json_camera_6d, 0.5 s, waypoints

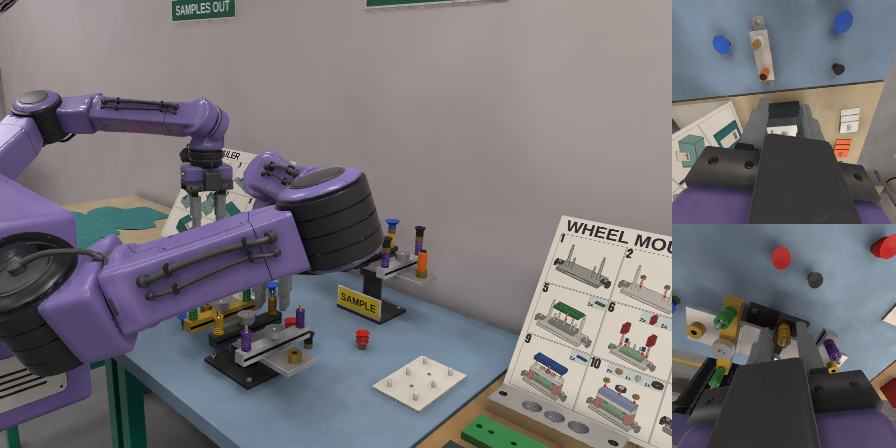R -109 130 901, -4 96 27, 98 9 -18, 32. L -266 -1 1098, -3 96 27, -87 10 -49, 38. Base. Camera 477, 4 -96 -27
{"right": {"position": [-0.109, 0.130, 0.901], "rotation": [0.202, -0.259, 0.944, 0.979, 0.093, -0.184], "gripper": 0.032}, "left": {"position": [-0.266, -0.001, 1.098], "rotation": [0.496, 0.248, -0.832, -0.867, 0.104, -0.486], "gripper": 0.038}, "base": [0.000, 0.000, 0.000]}

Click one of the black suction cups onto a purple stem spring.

{"right": {"position": [-0.090, 0.089, 0.898], "rotation": [0.203, -0.261, 0.944, 0.978, 0.093, -0.184], "gripper": 0.032}, "left": {"position": [-0.266, -0.001, 1.098], "rotation": [0.496, 0.248, -0.832, -0.867, 0.104, -0.486], "gripper": 0.038}, "base": [0.000, 0.000, 0.000]}
